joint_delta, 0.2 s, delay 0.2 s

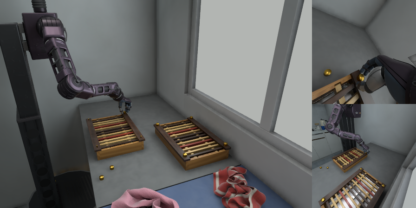R joints -3 46 -31 105 28 -42 15, 388 -205 76, 0 0 -100, 92 38 0, 25, tips 13 21 104, 20 58 105, 5 58 105, -8 34 56, -18 33 50. Torso joints 849. Base. Camera -52 -1330 614, 47 80 -38, 86 -51 -1

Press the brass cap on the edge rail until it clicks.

R500500500500500500500486t500507500i500491500m500492500r500500499l500500500 B500500500
